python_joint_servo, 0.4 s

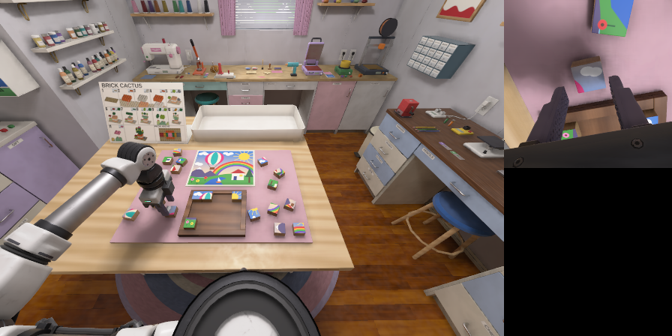R joints -93 91 88 115 88 91 71, 604 261 64, 0 0 -100, 100 -5 0, 46. Torso joints 647. Base. Camera 251 -5 580, 70 -5 -71, -7 -100 0
arm.servo_j([-1.622, 1.596, 1.533, 2.000, 1.530, 1.597, 1.243])
arm.gripper.move(0.046)
torso.move(0.647)
base.move(0.000, 0.000, 0.000)

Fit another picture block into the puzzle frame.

arm.servo_j([-1.620, 1.593, 1.539, 1.992, 1.540, 1.591, 1.249])
